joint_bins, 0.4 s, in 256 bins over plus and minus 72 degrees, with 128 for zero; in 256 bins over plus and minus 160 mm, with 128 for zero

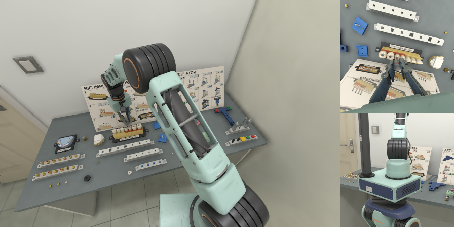R joints -35 50 6 76 -5 55 0, 498 371 132, -1 0 -100, -65 76 1, 16. Torso joints 407. Base. Camera -1 133 742, 67 -2 -74, -3 -100 0

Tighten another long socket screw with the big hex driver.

117 128 110 128 144 128 198 1 128 128 128 128
